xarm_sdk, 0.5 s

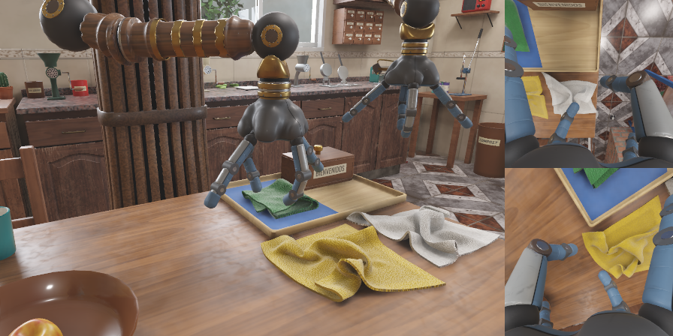R 628 39 139, 0 -1 -100, 97 23 0, 65, tips 0 -42 179, 146 0 157, 0 43 179, -146 0 157. L 575 477 213, -1 0 -100, -71 70 1, 65, tips 0 43 179, 147 0 157, 0 -42 179, -145 0 158. Base. Camera 1167 -307 389, -83 47 -30, 49 87 0
right.set_servo_cartesian([627.5, 39.5, 138.7, -180.0, 0.3, 103.0])
right.set_gripper_position(284)
right.move_thumb(0.0, -42.4, 178.8)
right.move_index(146.1, 0.0, 157.5)
right.move_middle(0.0, 42.5, 178.8)
right.move_ring(-145.7, 0.0, 157.2)
left.set_servo_cartesian([575.2, 477.3, 213.1, 179.6, -0.2, -134.4])
left.set_gripper_position(284)
left.move_thumb(0.0, 42.6, 178.8)
left.move_index(146.6, 0.0, 157.0)
left.move_middle(0.3, -42.2, 178.9)
left.move_ring(-145.4, 0.1, 158.2)
base.move(0.0, 0.0, 0.0)

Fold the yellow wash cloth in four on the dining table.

right.set_servo_cartesian([632.5, 39.3, 119.2, -180.0, 0.0, 100.2])
right.move_thumb(0.0, -42.6, 178.8)
right.move_index(145.8, 0.0, 157.0)
right.move_middle(0.0, 42.6, 178.8)
right.move_ring(-145.5, 0.0, 157.8)
left.set_servo_cartesian([575.1, 477.2, 213.2, 179.6, -0.2, -134.4])
left.move_thumb(0.0, 42.1, 178.8)
left.move_index(146.4, 0.0, 157.2)
left.move_middle(0.3, -41.4, 178.8)
left.move_ring(-146.2, 0.2, 157.6)
base.move(0.1, 0.0, 0.0)
